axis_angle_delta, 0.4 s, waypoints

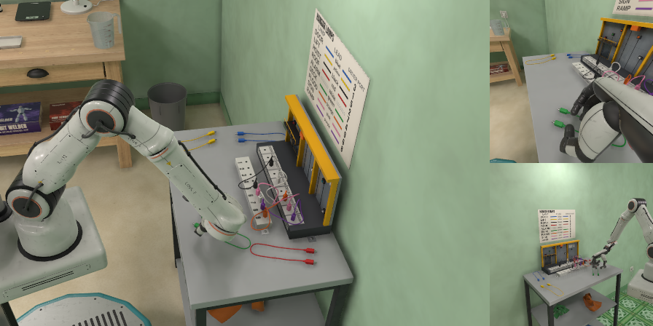R 499 -66 842, -27 41 -87, 84 55 0, 10, tips 25 44 154, 25 90 156, 9 61 105, -14 57 94, -30 55 85. Base. Camera 66 -1074 2033, 37 66 -65, 89 -45 4

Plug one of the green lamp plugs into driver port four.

position: -1.9 2.9 -3.6; rotation: -0.01 -0.10 -0.99 2.8; gripper: 1.0; thumb: 0.0 0.0 0.0; index: 0.0 0.0 0.0; middle: 0.0 0.0 0.0; ring: 0.0 0.1 -0.1; little: 0.0 0.0 0.0
base: 0.0 0.0 0.0
